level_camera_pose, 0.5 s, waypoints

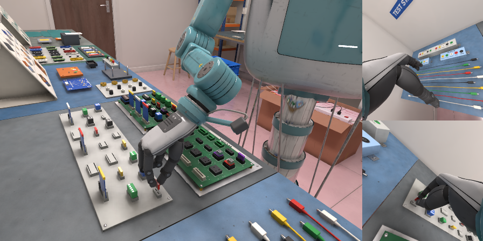R -30 318 350, -10 99 -6, -89 -11 -45, 0, tips 15 40 124, 16 55 125, 7 43 67. L 304 49 205, 0 100 0, 40 0 92, 96, tips 15 12 123, 21 -106 124, 4 -106 125. Base. Camera 356, 3 47 88, 100 -5 0
R493579337490599494411489455000t500500500i500500500m500500500 L576512301500600500540500592096t500500500i500500500m500500500 B500500500

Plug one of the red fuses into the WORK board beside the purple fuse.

R494579338t502511496i502489496m500500496
